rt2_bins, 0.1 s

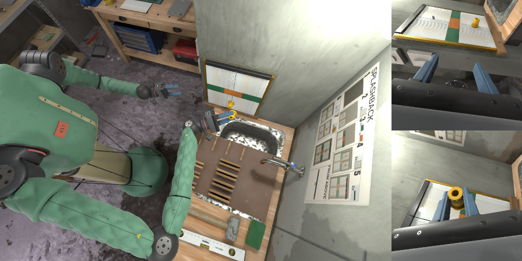R 873 -14 271, 99 10 12, 15 -42 -89, 24. L 612 239 198, 99 -12 0, 1 8 -100, 70. Base. Camera 735 -379 1053, -5 38 -93, 99 -12 -10

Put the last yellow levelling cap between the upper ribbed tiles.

0 128 142 136 139 122 128 255 128 128 128 128 128 128 94 128 128 128
